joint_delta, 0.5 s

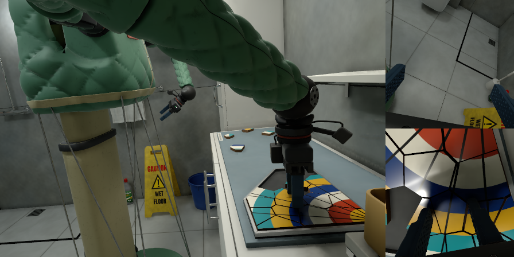R joints 74 67 -106 112 -109 65 -126, 621 -404 46, 0 0 -100, -5 -100 0, 46. L joints 7 97 -72 141 91 -77 63, 64 432 122, -82 -14 -55, -29 94 20, 110. Torso joints 859. Camera 515 -878 305, -20 96 -20, 98 18 -11

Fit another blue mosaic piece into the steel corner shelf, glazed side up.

R501436518553478545781506 L501500501500501499500500
